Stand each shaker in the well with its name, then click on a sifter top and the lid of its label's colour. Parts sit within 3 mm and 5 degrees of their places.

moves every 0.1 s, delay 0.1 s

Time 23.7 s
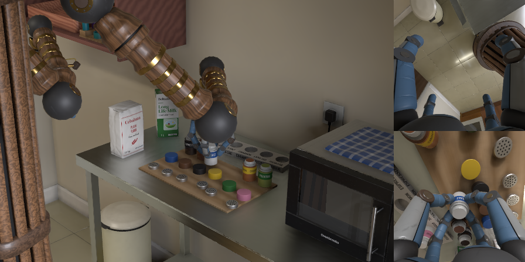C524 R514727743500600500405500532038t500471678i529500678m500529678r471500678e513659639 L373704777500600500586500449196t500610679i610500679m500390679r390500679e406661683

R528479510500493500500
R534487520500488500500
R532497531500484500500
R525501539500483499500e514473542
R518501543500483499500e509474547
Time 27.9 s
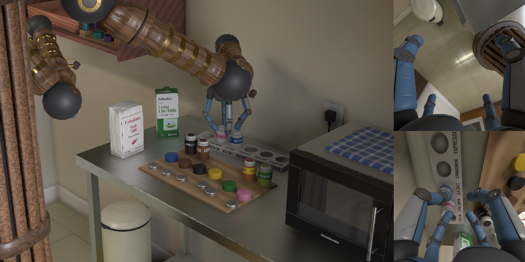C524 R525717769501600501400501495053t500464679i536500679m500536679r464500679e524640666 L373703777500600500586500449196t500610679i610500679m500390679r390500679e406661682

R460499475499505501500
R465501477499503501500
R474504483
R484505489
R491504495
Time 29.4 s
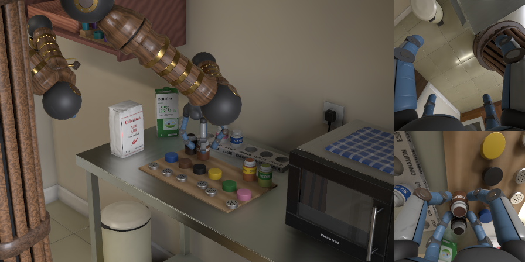C524 R507729757500600499400500501053t500464679i536500679m500536679r463500679e517653653 L373703777500600500586500449196t500610679i610500679m500390679r390500679e406661683

hold
hold
R498499500t500503500i497500500m500497500r502500500
Rt500505500i495500500m500495500r505500500
Rt500505500i495500500
Rt500505500i495500500m500495500r505500500
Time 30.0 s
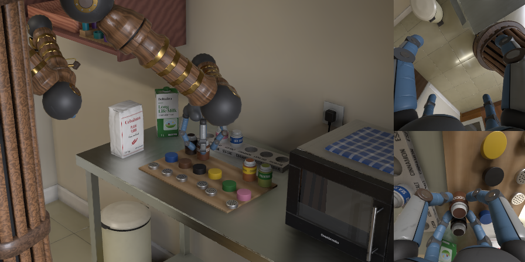C524 R507730757500600500400500501047t500467679i533500679m500533679r466500679e517653653 L373703777500600500586500449196t500610679i610500679m500390679r390500679e406661683

Rt500504500i496500500m500496500r505500500
Rt500504498i494500498m500494498r505500498
Rt500509495i487500493m500487493r512500494
Rt500513493i481500490m500481490r517500491
R499497499r517500492
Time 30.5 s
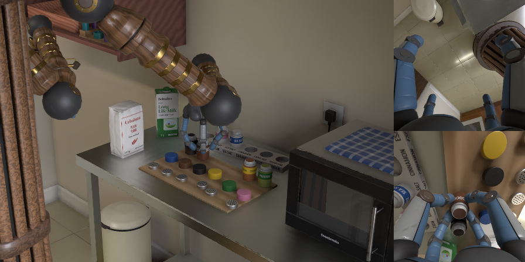C524 R507730757500600500400500501039t500471678i529500678m500529678r470500678e517653653 L373703777500600500586500449196t500610679i610500679m500390679r390500679e406661683

R499490499t500513494i482500491m500482491r518500491
R499480500
R499466501m500481491
R499457504
R500460517
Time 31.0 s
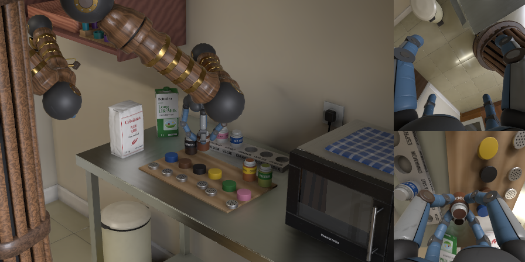C524 R507719757500600500400500501038t500471678i529500678m500529678r471500678e519651653 L373703777500600500586500449196t500610679i610500679m500390679r390500679e406661683

R503470533500499500500
R504486544500497500500
R505500550500495500500e497479549
R505510550500494500500e492481549
R505515547501495499500e486485546
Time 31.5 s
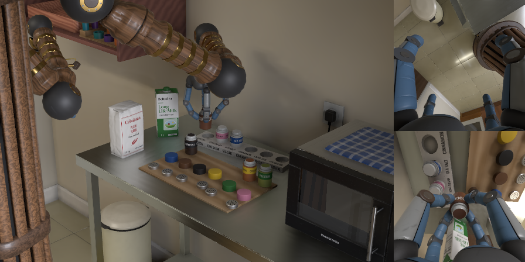C524 R510710778499600499400499496038t500471678i529500678m500529678r471500678e521641672 L373704777500600500586500449196t500610679i610500679m500390679r390500679e406661683

R504522541502497499500e482491541
R503526533502498499500
R502524519
R501518507
R500510501
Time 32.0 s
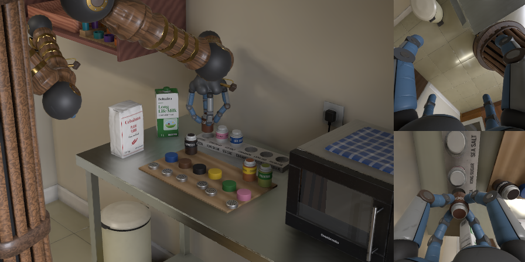C524 R512723796500600499400499491038t500471678i529500678m500529678r471500678e512636693 L373704777500600500586500449196t500610679i610500679m500390679r390500679e406661682

hold
hold
Ri482499491m501481491r518501491
R499500499
R499503499
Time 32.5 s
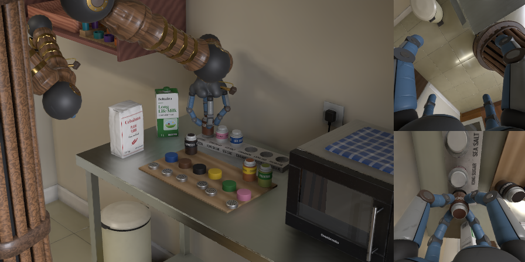C524 R512725796500600500400500491038t500471678i529500678m500529678r471500678e511637693 L373703777500600500586500449196t500610679i610500679m500390679r390500679e406661682

R499506499
R498508499
R498509499
R499507499
R499505499
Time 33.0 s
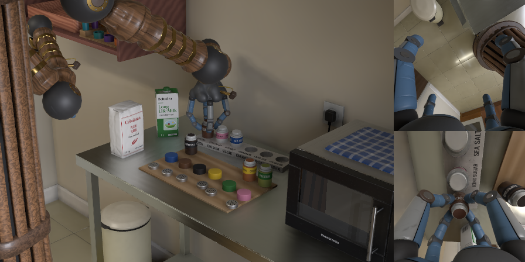C524 R512729796500600500400500491038t500471678i529500678m500529678r471500678e509638693 L373703777500600500586500449196t500610679i610500679m500390679r390500679e406661682

R499504499
R498503500
R498501500
hold
hold
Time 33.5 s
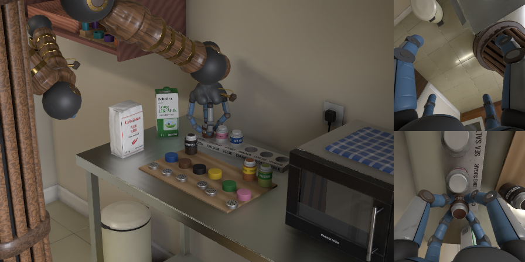C524 R512731796500600500400500491038t500471678i529500678m500529678r471500678e508639694 L373703777500600500586500449196t500610679i610500679m500390679r390500679e406661682

Rt500506497i491500496m500490496r509500496
R498500499t500499500i499500500m500499500r501500500
Ri501500500m500501500r499500500
R499500499t500499500i501500500m500502500r498500500
Rt500498500i502500500m500502500r498500500
Rt500497500i503500500m500503500r497500500
hold
Rt500498500i503500500
R498498500t500497500i503500500m500503500r497500500
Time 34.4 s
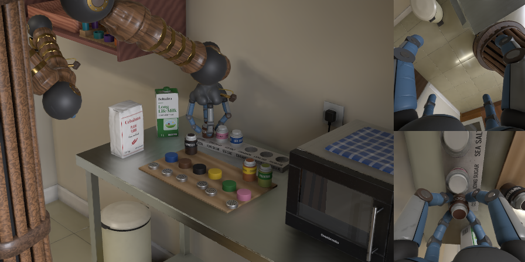C524 R512731796500600500400500491046t500467678i533500678m500533678r467500678e509639694 L373703777500600500586500449196t500610679i610500679m500390679r390500679e406661682

R498497500i503500500
R499493500
R499487499r499500501
R500478495m500501501r499500501
R503469488t500499500e515491490
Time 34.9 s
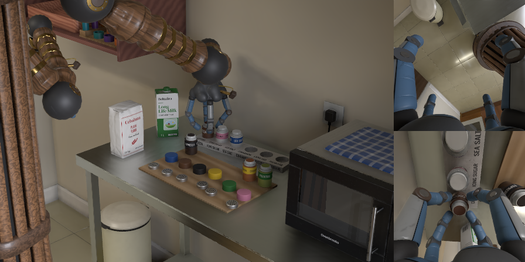C524 R512727796500600500400500491052t500464678i536500678m500536678r464500679e509638693 L373703777500600500586500449196t500610679i610500679m500390679r390500679e406661682

R508468477
R514476464
R517485456
R518492453
R517498453
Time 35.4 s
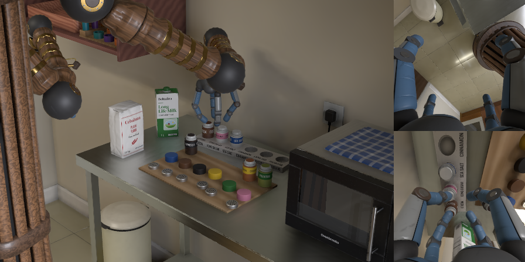C524 R519714779501600501400501491054t500463678i536500678m500537679r463500679e520638676 L373703777500600500586500449196t500610679i610500679m500390679r390500679e406661682

R517500453
R517501453e509505459
R517501453
R518501453
R518501453
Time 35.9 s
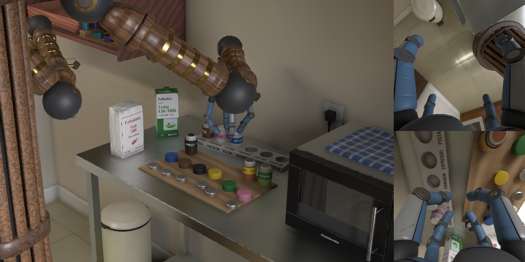C524 R529715753501600501400501491054t500463678i536500678m500537679r463500679e525643650 L373703777500600500586500449196t500610679i610500679m500390679r390500679e406661683

R518501453
R517501453
R516502455
R516503458
R512504466
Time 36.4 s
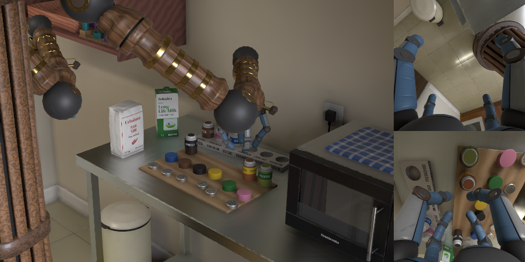C524 R540716728500600501400501491054t500463678i536500678m500537679r463500679e525646626 L373703777500600500586500449196t500610679i610500679m500390679r390500679e406661683

R508505477
R504504488
R501501496e503496500
R499499499499500500500
hold
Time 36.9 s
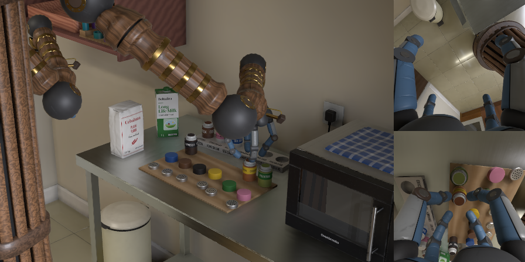C524 R544718719500600501400500491054t500463678i536500678m500537679r463500679e523646616 L373703777500600500586500449196t500610679i610500679m500390679r390500679e406661683

hold
R499507500
R499517500
R498521500
R499521499
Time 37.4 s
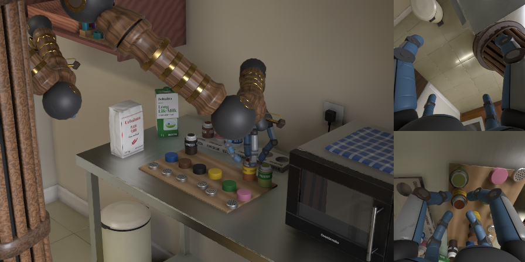C524 R544724719500600500400500491054t500463678i536500678m500537679r463500679e523646617 L373703777500600500586500449196t500610679i610500679m500390679r390500679e406661683

R499515499
R499508499
R498503500
hold
hold
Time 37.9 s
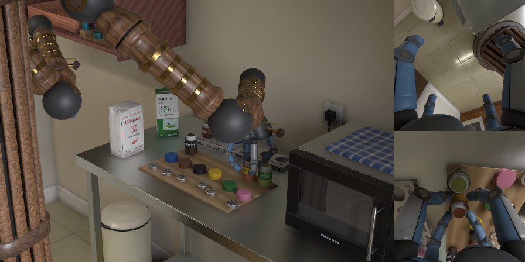C524 R544730719500600500400500491054t500463678i536500678m500537679r463500679e521649617 L373703777500600500586500449196t500610679i610500679m500390679r390500679e406661683

hold
Rt500504501i496500501m500494500r505500500
hold
Rt500505500i496500500m500494499r506500499
Rt500506500i494500500m500495500r506500500
Rt500505498i494500497m500494497r506500498
Rt500509496i487500494m500487494r512500495
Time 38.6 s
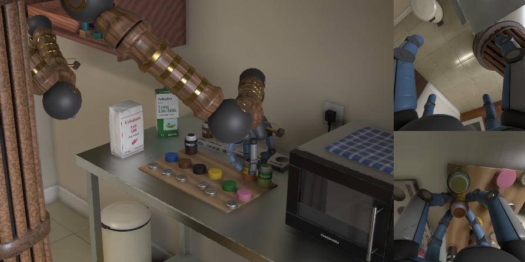C524 R544730719500600500400500491042t500468679i532500679m500530679r469500679e521649617 L373703777500600500586500449196t500610679i610500679m500390679r390500679e406661683

Rt500513493i481500490m500480490r518500490
Ri481500491r519500490
R499494501t500513494m500481491
R500486504
R501480515
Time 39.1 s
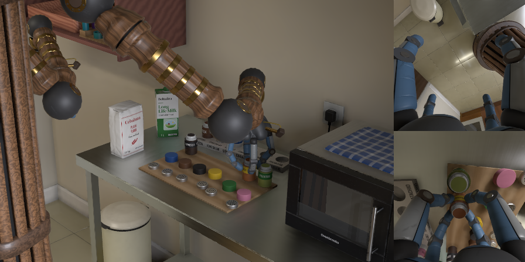C524 R544729719500600500400500491038t500471678i529500678m500528678r472500678e521649617 L373703777500600500586500449196t500610679i610500679m500390679r390500679e406661683

R502479530
R503484542
R504491549
R504497552
R505500552
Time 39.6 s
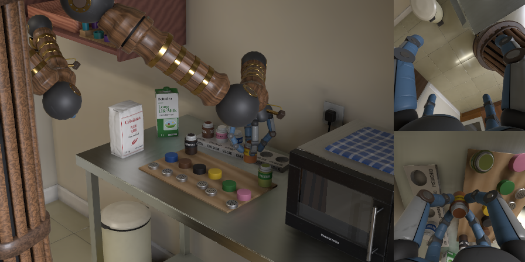C524 R546721737499600499400499491038t500471678i529500678m500528678r472500678e526644635 L373704777500600500586500449196t500610679i610500679m500390679r390500679e406661683

R505501550
R504502547
R504504538e497488543
R502506525
R501504513
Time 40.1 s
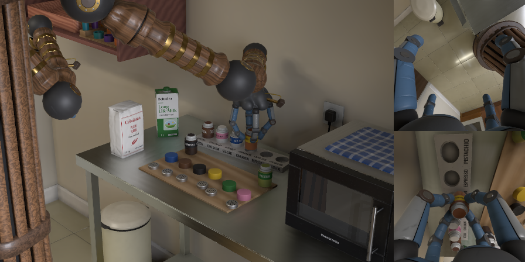C524 R548723762499600499400499491038t500471678i529500678m500528678r472500678e526638663 L373703777500600500586500449196t500610679i610500679m500390679r390500679e406661682

R500501504
hold
hold
hold
R499502500
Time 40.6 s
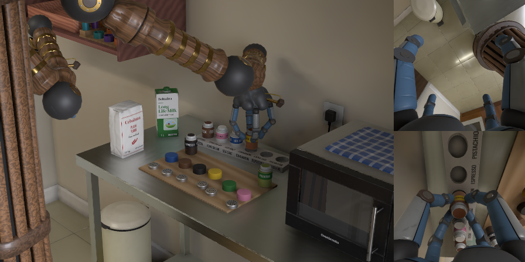C524 R549725767500600500400500491038t500471678i529500678m500528678r472500678e525637667 L373703777500600500586500449196t500610679i610500679m500390679r390500679e406661682

R499505500
R499507500
R499508499
R499507499
R498505500
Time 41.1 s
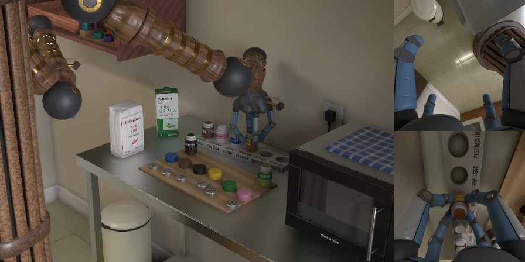C524 R549728767500600500400500491038t500471678i529500678m500528678r472500678e524638667 L373703777500600500586500449196t500610679i610500679m500390679r390500679e406661682

R498504499
R499503499
R499501499
hold
hold
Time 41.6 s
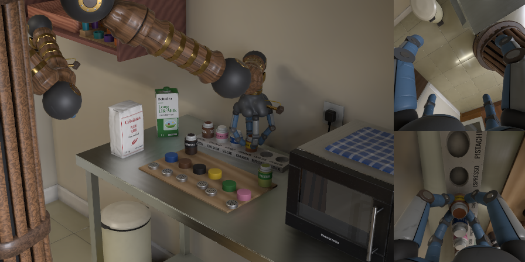C524 R549731767500600500400500491038t500471678i529500678m500528678r472500678e523639668 L373703777500600500586500449196t500610679i610500679m500390679r390500679e406661682

Rt500509495i486500494m499485493r514500493
R499499500t500503499i495500498m500495498r505500498
Rt500499500i501500500m500501500r499500500
Rt500499500i501500500m500501500r499500500
Rt500498500i502500500m500502500r498500500
Rt500498500i502500500m500502500r498500500
Rt500497500i503500500m500503500r497500500
hold
R498498499t500498500m500503500r497500500
R498497499t500498500i502500500m500503500r497500500
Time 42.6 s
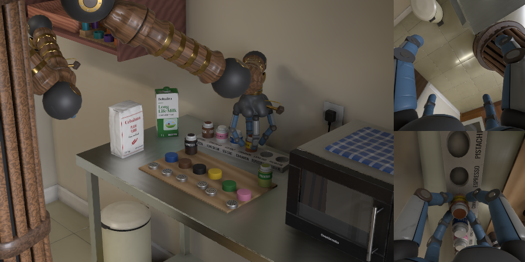C524 R549731767500600500400500491047t500466678i534500678m500533678r467500678e523639668 L373703777500600500586500449196t500610679i610500679m500390679r390500679e406661682

R498496499t500498500i502500500m500503500
R499490499r498500500
R497483499r498500500
R489473500r499500501
R479466500e507493495
